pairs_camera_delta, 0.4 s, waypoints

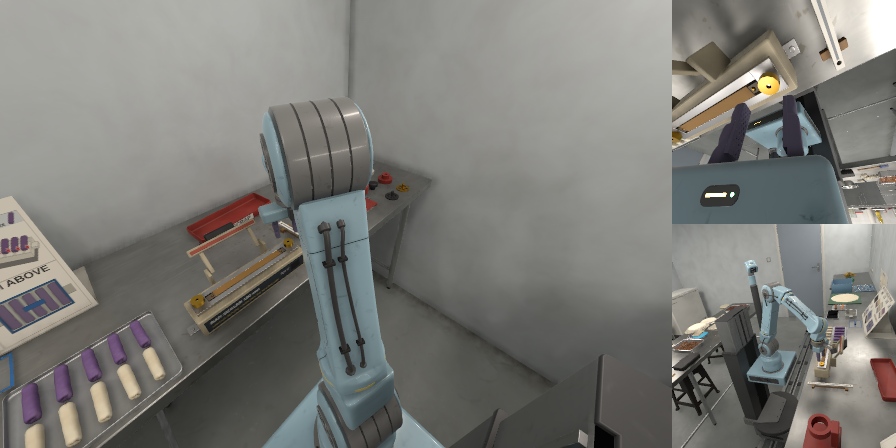R -119 11 674, -1 78 62, 87 -30 38, 40. Base. Camera 550, 0 -78 -62

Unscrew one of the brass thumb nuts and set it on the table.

position x=-6 y=+35 z=+27 | base forward=+0 left=+0 turn_left=+0.0
